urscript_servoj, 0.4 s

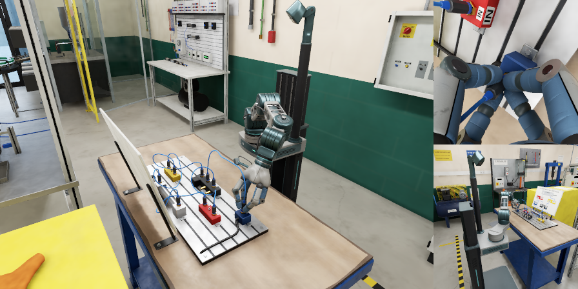R joints -41 -24 49 57 38 49 -130, 567 554 74, 49 9 -87, -83 36 -43, 10, tips 0 -18 156, 9 0 152, 0 10 153, -17 0 156. Torso joints 537. Base. Camera 1053 1200 706, -45 -78 -43, -87 50 -1
servoj([-0.7087, -0.4137, 0.8608, 0.9969, 0.6547, 0.8487, -2.2665])
rq_move(240)
set_thumb([0.000, -0.018, 0.156])
set_index([0.009, 0.000, 0.152])
set_middle([0.000, 0.010, 0.153])
set_ring([-0.017, 0.000, 0.156])
set_torso([0.537])
set_base([0.000, 0.000, 0.0000])

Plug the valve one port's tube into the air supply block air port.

servoj([-0.9751, -0.0440, 1.1085, 0.4926, 0.8657, 1.1653, -2.6239])
rq_move(255)
set_thumb([0.000, -0.010, 0.152])
set_index([0.005, 0.000, 0.150])
set_middle([0.000, 0.004, 0.149])
set_ring([-0.005, 0.000, 0.149])
set_base([0.000, 0.000, 0.0001])
